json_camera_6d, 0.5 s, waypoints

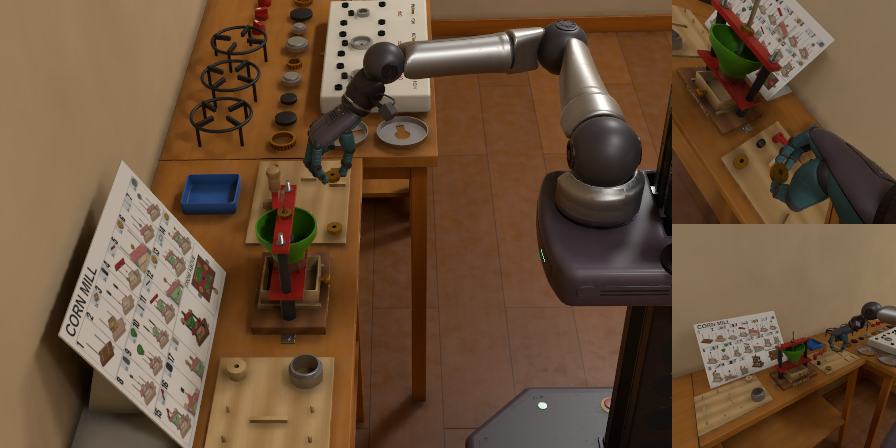R -6 -98 1980, 5 78 62, -95 22 -20, 22, tips 15 28 124, 24 65 126, 6 65 126, -10 43 56, -22 42 51. Base. Camera 1279, -5 -78 -63
{"arm": {"position": [-0.006, -0.098, 1.980], "rotation": [0.295, 0.586, -0.755, -0.954, 0.221, -0.201], "gripper": 0.022, "thumb": [0.015, 0.028, 0.124], "index": [0.024, 0.065, 0.126], "middle": [0.006, 0.065, 0.126], "ring": [-0.010, 0.043, 0.056], "little": [-0.022, 0.042, 0.051]}, "base": [0.000, 0.000, 0.000]}

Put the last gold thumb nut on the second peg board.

{"arm": {"position": [-0.002, -0.032, 2.032], "rotation": [0.295, 0.588, -0.753, -0.954, 0.220, -0.202], "gripper": 0.006, "thumb": [0.017, 0.046, 0.119], "index": [0.023, 0.054, 0.123], "middle": [0.006, 0.058, 0.123], "ring": [-0.010, 0.043, 0.055], "little": [-0.022, 0.042, 0.051]}, "base": [0.000, 0.000, 0.000]}
